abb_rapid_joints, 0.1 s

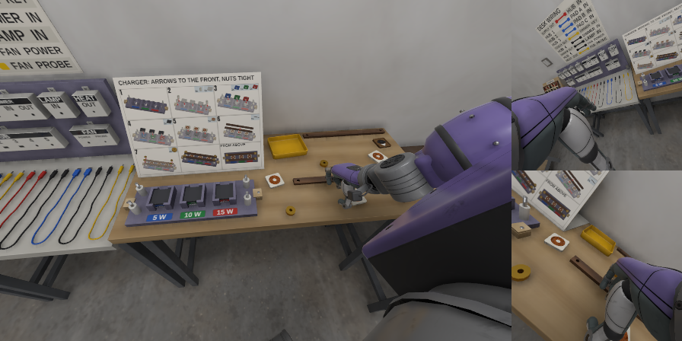R joints 32 109 -62 136 -1 -40 116, 302 -402 36, 0 1 -100, 95 -32 0, 34, tips 15 13 110, 15 81 111, 7 43 74, -10 40 66. L joints 126 116 -46 138 112 -95 27, 240 360 377, 0 0 -100, -100 0 0, 96, tips 15 12 123, 21 -106 124, 4 -106 125, -13 -107 122. Torso joints 441. Base. Head -32 49. Camera 149 -41 501, 56 -35 -75, -53 -85 0
T_ROB_R: MoveAbsJ [31.7,109.1,-62.4,135.8,-1.4,-39.9,115.5], vmax, fine, tool0;
T_ROB_R: g_MoveTo 33.6;
T_ROB_R: Set_thumb [15.0,13.2,109.7];
T_ROB_R: Set_index [15.1,80.5,110.6];
T_ROB_R: Set_middle [6.5,43.1,73.7];
T_ROB_R: Set_ring [-9.9,39.9,66.2];
T_ROB_L: MoveAbsJ [125.5,115.6,-45.7,137.7,112.4,-94.8,27.5], vmax, fine, tool0;
T_ROB_L: g_MoveTo 96.0;
T_ROB_L: Set_thumb [15.1,12.0,123.1];
T_ROB_L: Set_index [21.1,-105.7,124.2];
T_ROB_L: Set_middle [4.0,-106.2,125.3];
T_ROB_L: Set_ring [-12.5,-106.9,121.5];
Set_torso [440.6];
Set_base [0.0,0.0,0.0];
Set_head [-31.8,48.7];

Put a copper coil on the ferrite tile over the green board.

T_ROB_R: MoveAbsJ [35.8,112.7,-71.6,130.3,-11.8,-31.1,123.3], vmax, fine, tool0;
T_ROB_R: g_MoveTo 33.8;
T_ROB_R: Set_thumb [15.2,13.7,110.4];
T_ROB_R: Set_index [15.0,80.5,110.7];
T_ROB_R: Set_middle [6.5,43.1,73.6];
T_ROB_R: Set_ring [-9.9,39.9,65.9];
Set_base [-0.1,0.0,0.0];
Set_head [-31.6,48.6];
